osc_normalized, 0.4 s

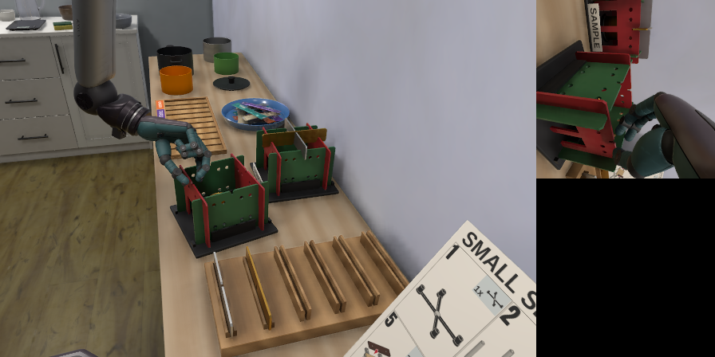R 449 43 128, 19 -75 -64, 98 20 6, 15, tips 15 32 124, 24 62 125, 6 62 125, -10 41 65, -22 40 58. Camera 365 -628 553, 28 79 -54, 95 -32 3

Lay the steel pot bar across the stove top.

[-0.003, 0.003, 0.081, 0.000, 0.000, 0.000, 0.68, 0.000, 0.000, 0.000, 0.000, 0.000, 0.000, 0.000, 0.000, 0.000, 0.000, -0.007, 0.000, 0.000, 0.000, 0.000]
